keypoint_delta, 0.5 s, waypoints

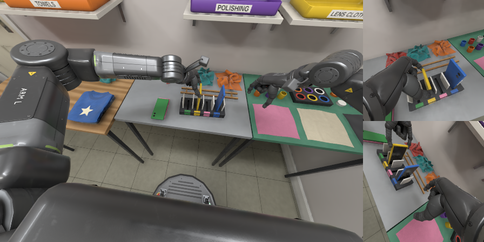R 314 384 353, 0 100 0, -43 0 90, 50, tips 15 2 125, 15 91 126, 7 44 74, -10 41 66, -21 39 60. L 81 406 432, 47 88 -6, -11 -1 -99, 44, tips 15 -7 124, 15 -86 125, 6 -45 62, -10 -43 56, -22 -41 51. Base. Head 8 54. Camera 555, -1 85 53, 100 1 0

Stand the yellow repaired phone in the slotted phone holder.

R500500500502500496498500504t500500500i500500500m500500500r500500500l500500500 L500500500498500487501500513t501509500i500491500m500502507r500501503l500501503 B500500500 E500500
